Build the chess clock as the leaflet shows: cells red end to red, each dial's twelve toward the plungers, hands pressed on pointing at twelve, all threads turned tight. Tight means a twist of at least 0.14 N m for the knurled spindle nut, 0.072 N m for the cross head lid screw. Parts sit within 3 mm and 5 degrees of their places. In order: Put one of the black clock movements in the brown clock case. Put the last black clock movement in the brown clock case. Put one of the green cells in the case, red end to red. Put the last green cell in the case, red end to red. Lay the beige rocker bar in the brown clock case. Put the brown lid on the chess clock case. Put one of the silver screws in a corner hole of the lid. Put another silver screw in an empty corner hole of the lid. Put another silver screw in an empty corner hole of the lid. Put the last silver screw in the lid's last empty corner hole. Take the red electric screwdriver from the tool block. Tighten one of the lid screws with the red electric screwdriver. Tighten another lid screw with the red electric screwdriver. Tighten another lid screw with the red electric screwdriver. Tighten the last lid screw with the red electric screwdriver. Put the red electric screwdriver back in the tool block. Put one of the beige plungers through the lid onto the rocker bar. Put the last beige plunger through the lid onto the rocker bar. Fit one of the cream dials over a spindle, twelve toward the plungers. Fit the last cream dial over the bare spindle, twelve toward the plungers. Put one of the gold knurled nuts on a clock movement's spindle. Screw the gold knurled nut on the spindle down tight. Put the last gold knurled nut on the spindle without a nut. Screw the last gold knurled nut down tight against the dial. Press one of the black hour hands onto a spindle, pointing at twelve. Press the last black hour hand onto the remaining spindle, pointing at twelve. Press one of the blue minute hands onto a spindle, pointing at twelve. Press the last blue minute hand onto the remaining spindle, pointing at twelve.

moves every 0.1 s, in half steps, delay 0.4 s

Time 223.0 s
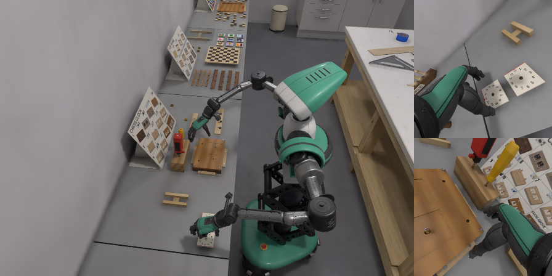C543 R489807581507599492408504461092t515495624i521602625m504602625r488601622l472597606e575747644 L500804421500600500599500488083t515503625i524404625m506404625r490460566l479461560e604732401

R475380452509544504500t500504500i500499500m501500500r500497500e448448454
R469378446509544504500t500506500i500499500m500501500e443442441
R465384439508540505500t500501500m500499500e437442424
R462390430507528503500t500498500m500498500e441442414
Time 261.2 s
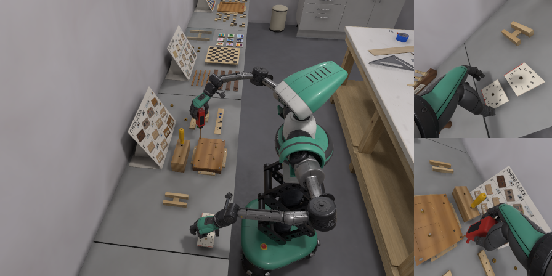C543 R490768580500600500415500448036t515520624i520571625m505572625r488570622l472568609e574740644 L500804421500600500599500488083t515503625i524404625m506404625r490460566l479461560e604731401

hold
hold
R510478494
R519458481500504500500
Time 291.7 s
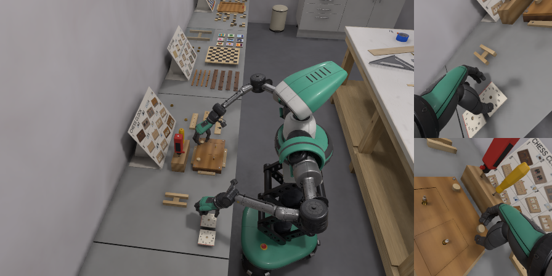C543 R493808571498600497408498460035t516522624i524572625m506571625r490541561l478540555e575752643 L502805448500600500592500461062t515492624i524415625m506414625r490460566l478460560e598735400

R501460502 L498496471500494500500t500511500i500489500m500490500
R519440519500502500500 L499494444500484500500t500509500
R545432547 L500494423500472500500
R569436578502506499500 L500492416501468502500
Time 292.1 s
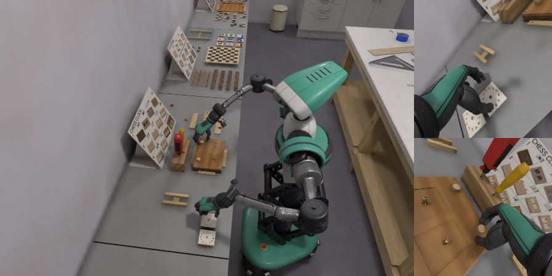C543 R493805572498600497408497460036t515521624i524572625m507572625r490540565l478539559e575751643 L502805447500600499592500462069t515495625i524411625m506411625r490460566l478460560e598735400

R584450594501508497500 L499494418501470502500
R592464601502508496500 L499498433500478500500
R593476602502508496500 L497506450500488500500
R588486598502506496500 L498508471500496500500
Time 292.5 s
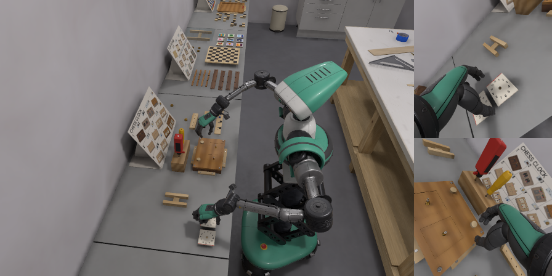C543 R503793583498600498407498463036t515521624i524572625m507572625r490540566l478539559e585746650 L502804431500600500598500480083t515502625i524404625m506405625r490460566l478460560e602731401

R584494592501506497500 L500504488500498500500
R569502575
R550508554
R529510532501500497500
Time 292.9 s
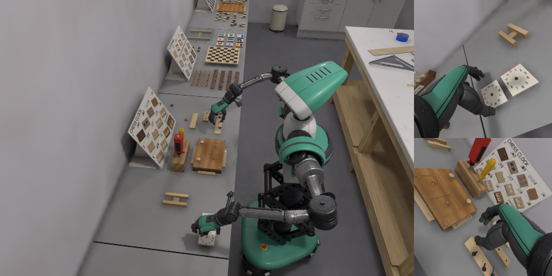C543 R519788601499600500406499467036t515521624i524572625m507572625r490540566l478539559e613742657 L501805423500600500599500488083t515502625i524404625m506405625r490460566l478460560e604730401

hold
hold
hold
hold
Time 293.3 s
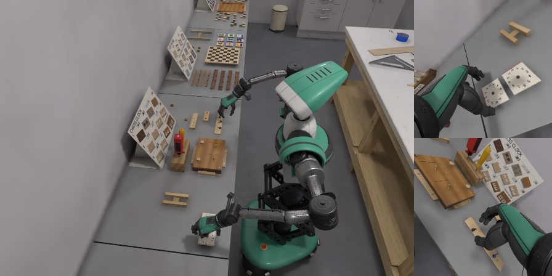C543 R530789612499600500405499468036t515521624i524572625m507572625r490540566l478539559e630738655 L502804422500600500599500488083t515502625i524404625m506405625r490460566l478460560e604730401

R501498502
hold
L500504500
L501516502
L501530502
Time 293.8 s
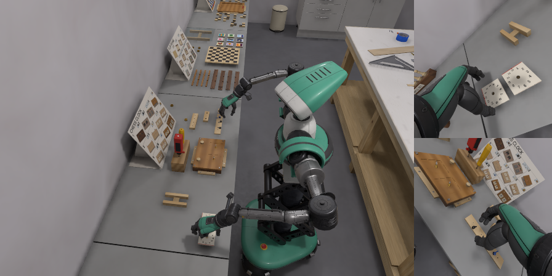C543 R530790613500600500405500468036t515521624i524572625m507572625r490540566l478539559e630738655 L501805422500600500599500488083t515502625i524404625m506405625r490460566l478460560e604730401

L499534503
L499534503
L500532500
R500500500 L500526500t500497500i500504500m500504500
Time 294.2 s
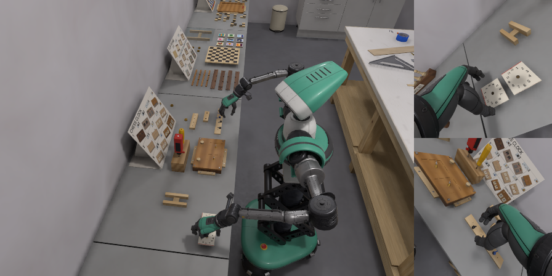C543 R530789613500600500405500468036t515521624i524572625m507572625r490540566l478539559e630738655 L502808423500600500599500488083t515502625i524404625m506405625r490460566l478460560e604730401

L500514500500502500500t500492500i500506500m500505500
Lt500490500i500506500m500505500
Lt500496500i500506500m500505500
Lt500501500i500502500m500505500
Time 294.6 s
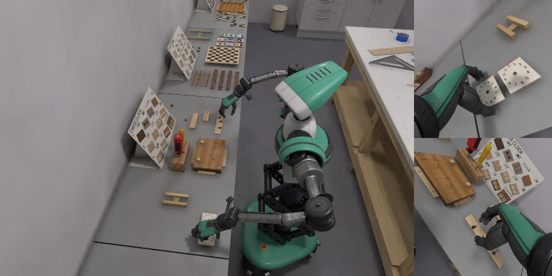C543 R530789613500600500405500468036t515521624i524572625m507572625r490540566l478539559e630738655 L502814423500600500599500488083t515502625i524404625m506405625r490460566l478460560e601732401

L500500500500498500500t500497500i500502500m500501500
Lt500491500i499503500m500501500r500500497l501500498
hold
Li500504501m500503500r500500497l501500497
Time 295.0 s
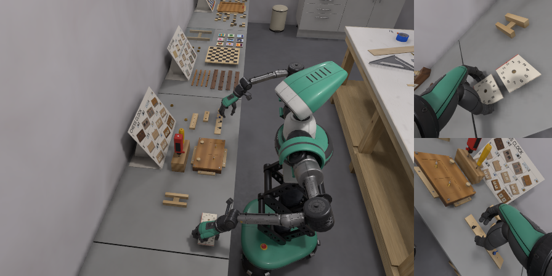C543 R530790613500600500405500468036t515521624i524572625m507572625r490540566l478539559e630738655 L502815423500600500599500487070t515496624i524411625m506410625r490460566l478460560e601732401

Lt501493500i500505501r500500497
Lr500500497l500500498
Lr500500497l500500498
hold
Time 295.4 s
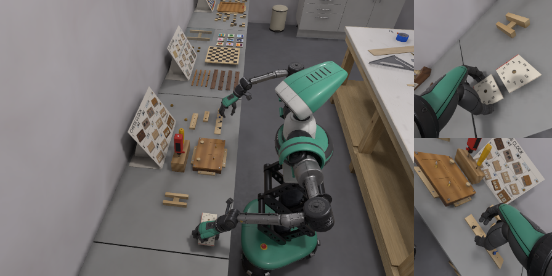C543 R530790613500600500405500468036t515521624i524572625m507572625r490540566l478539559e630738655 L502815423500600500599500488069t515495624i524411625m506410625r490460564l479460558e601732401

Lr500499498l500499498
hold
L501496502
L501480513
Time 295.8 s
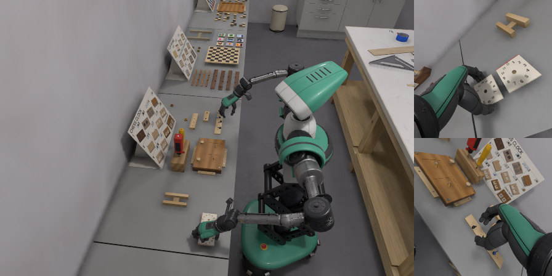C543 R530790613500600500405500468036t515521624i524572625m507572625r490540566l478539559e630738655 L502815423500600500599500488069t515495624i524411626m506411625r490460559l478460554e601732401

L504464533500504500500r500499499l500500499
L505458570500516500500
L507464604500528500500t500495500i500504500m500504500
L507472627499542498500t499503500i500499499m500502500r500501505l500501504
L505480605499540498500
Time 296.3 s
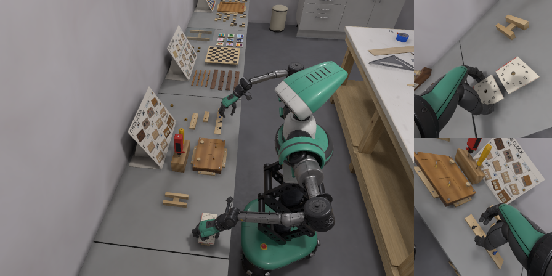C543 R530789613500600500405500468036t515521624i524572625m507572625r490540566l478539559e630738655 L502810427500600500599500486060t516489624i524415626m506413625r490459558l478459553e602731401

L503490555500524500500i500498500
Lr500500502l501500502
Lr500500502
Lt500502500i500499500m500498500r500500502l500500502
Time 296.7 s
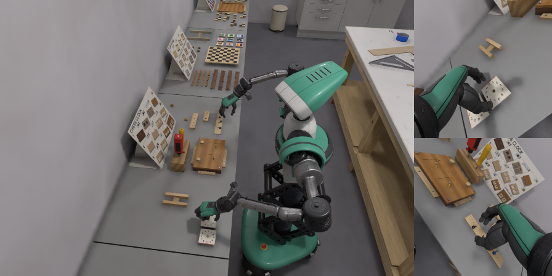C543 R530790613500600500405500468036t515521624i524572625m507572625r490540566l478539559e630738655 L503805449500600499592500461061t515491624i524415625m506415625r490460562l478460556e598734400

L499498479500496500500t500507500i500493500m500492500r500500502l500500502
L495496454500488500500t500510500i500490500m500489500
L492494423500476500500
L492496402500466500500
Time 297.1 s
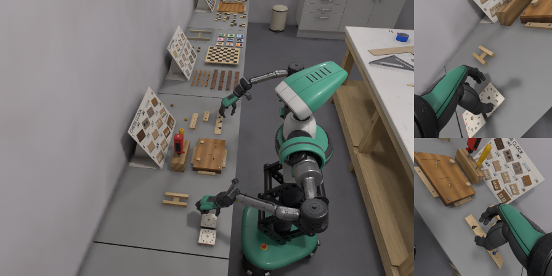C543 R530789613500600500405500468036t515521624i524572625m507572625r490540566l478539559e630738655 L504805449500600500592500460063t515492624i524414626m506414625r490460565l478460558e598734400

L491500409500470500500t500502500
L494506433500482500500
L496504463
L498502485500498500500
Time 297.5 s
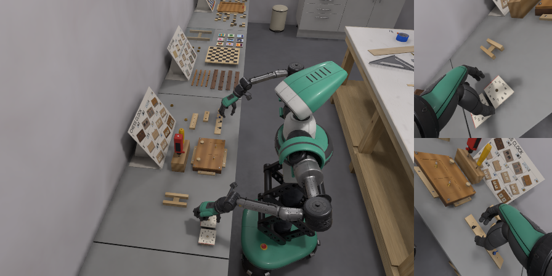C543 R530790613500600500405500468036t515521624i524572625m507572625r490540566l478539559e630738655 L502804433500600500598500478082t515502624i524405626m506404625r490460566l478460560e602731401

hold
hold
hold
hold
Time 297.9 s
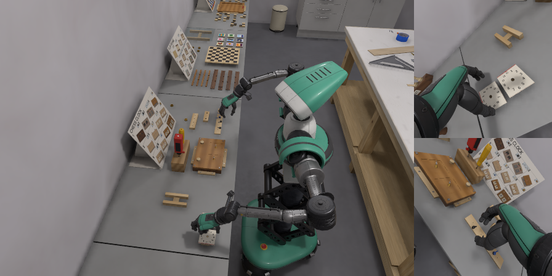C543 R530790613500600500405500468036t515521624i524572625m507572625r490540566l478539559e630738655 L501805426500600500598500483083t515502624i524405626m506404625r490460566l478460560e603730401

hold
hold
L499498503
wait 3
L502514492501496502500
L505528485501492502500
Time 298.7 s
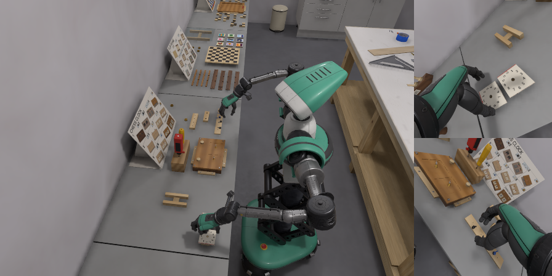C543 R530790613500600500405500468036t515521624i524572625m507572625r490540566l478539559e630738655 L501805426500600500598500483083t515502624i524405626m506404625r490460566l478460560e603730401

L506536487500492500500
L503536493
L501534497
L501530497t500498500i500502500m500503500
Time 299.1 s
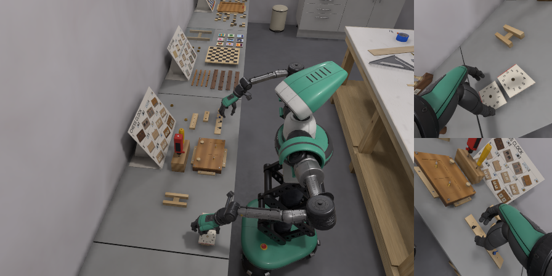C543 R530790613500600500405500468036t515521624i524572625m507572625r490540566l478539559e630738655 L502809425500600500599500486083t515502624i524405626m506404625r490460566l478460560e603730401

L500518500t500492500i500507500m500508500
Lt500499500i500499500m500501500
Lt500494500i500502500m500502500r500500499l500500499
Lt500497500i500503500m500504500r500500501l500501500
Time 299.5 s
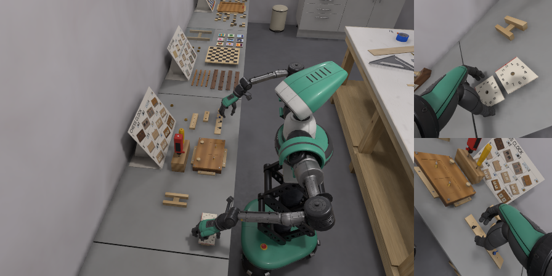C543 R530790613500600500405500468036t515521624i524572625m507572625r490540566l478539559e630738655 L502815424500600500599500487082t515502624i524405626m506405625r490460566l478460560e601731401

Li500503500r500500501
Lt500501500i500504500m501500500
Lt500497500i500500499m500501500
Lt500492500i500501500m500503500r500500497l501499498
Lt501490500i500502500m500504499
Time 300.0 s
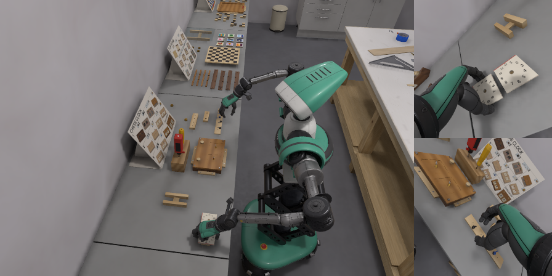C543 R530790613500600500405500468036t515521624i524572625m507572625r490540566l478539559e630738655 L502816424500600500599500487071t515496625i524410626m506411625r490460566l478461559e601731401

Lt500491500i500505500m500506499r500500497l501499497
Lr500500497
Lt500491500m500506500r500500497l500500498
Lr500500497l500500498
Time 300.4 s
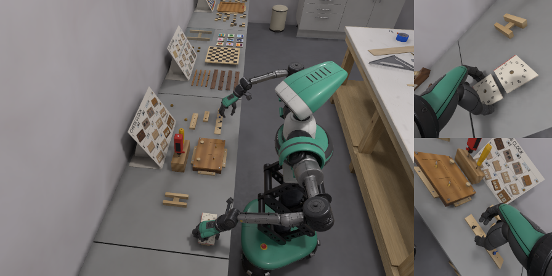C543 R530790613500600500405500468036t515521624i524572625m507572625r490540566l478539559e630738655 L502816424500600500599500487070t515495624i524410625m506410625r490460564l479461558e601731401

hold
L500498500r500500497l500499498
L500490500
L501478502r500499497l500499498
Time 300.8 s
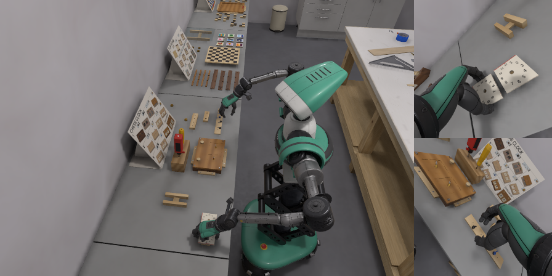C543 R530790613500600500405500468036t515521624i524572625m507572625r490540566l478539559e630738655 L502816424500600500599500487069t515495624i524411625m506411625r490460561l479460555e601731401

L501458513
L503442531500502500500
L504440568500514500500r499499499l500499499
L507446604500530500500
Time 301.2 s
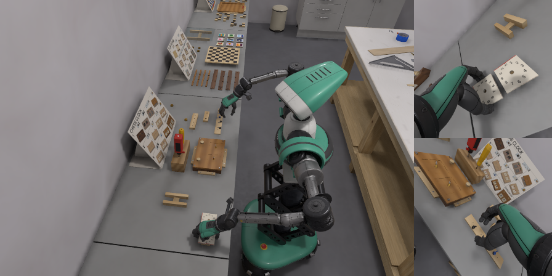C543 R530790613500600500405500468036t515521624i524572625m507572625r490540566l478539559e630738655 L502814424500600500599500487069t515495624i524411625m506411625r490459558l479459553e601731401

L507460627500546500500
L509470633500556500500
L509478637500562500500
L508482636500566500500
